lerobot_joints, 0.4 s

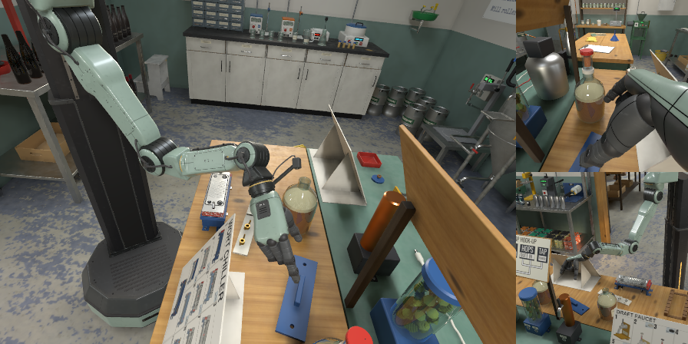R joints -32 33 85 -32 -73 81, 771 322 224, 45 38 -81, 74 -66 10, 71, tips 19 -5 149, 19 117 150, 8 52 89, -13 48 80. Torso joints 665. Base. Camera 1025 3 757, -65 46 -61, 52 85 9
{"j1.pos": -31.9, "j2.pos": 33.2, "j3.pos": 84.8, "j4.pos": -31.7, "j5.pos": -73.4, "j6.pos": 80.7, "grip.pos": 62, "thumb_x.pos": 19.3, "thumb_y.pos": -5.3, "thumb_z.pos": 149.0, "index_x.pos": 19.0, "index_y.pos": 117.2, "index_z.pos": 150.0, "middle_x.pos": 8.1, "middle_y.pos": 52.5, "middle_z.pos": 89.4, "ring_x.pos": -13.3, "ring_y.pos": 48.4, "ring_z.pos": 80.0, "t1.pos": 665.0, "forward.pos": 0.0, "left.pos": 0.0, "turn_left.pos": 0.0}

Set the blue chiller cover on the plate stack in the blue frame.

{"j1.pos": -34.9, "j2.pos": 30.6, "j3.pos": 71.0, "j4.pos": -38.6, "j5.pos": -59.1, "j6.pos": 103.3, "grip.pos": 61, "thumb_x.pos": 19.3, "thumb_y.pos": -5.2, "thumb_z.pos": 149.0, "index_x.pos": 19.2, "index_y.pos": 116.3, "index_z.pos": 150.0, "middle_x.pos": 8.1, "middle_y.pos": 52.5, "middle_z.pos": 88.9, "ring_x.pos": -13.3, "ring_y.pos": 48.5, "ring_z.pos": 79.3, "t1.pos": 665.1, "forward.pos": 0.0, "left.pos": 0.0, "turn_left.pos": 0.0}
